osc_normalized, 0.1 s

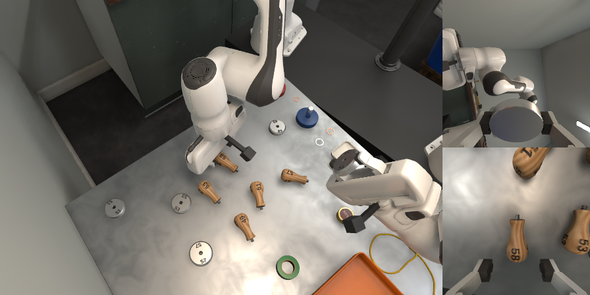R 553 -117 56, -4 17 -98, 99 15 -1, 60. L 470 143 255, 20 -88 44, -8 43 90, 57. Camera 822 163 796, -33 -34 -88, -71 70 0

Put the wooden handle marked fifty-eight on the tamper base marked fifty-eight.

[0.001, 0.008, -0.081, 0.000, 0.000, 0.000, -0.51, 0.000, 0.002, 0.000, 0.000, 0.000, 0.000, -0.18]
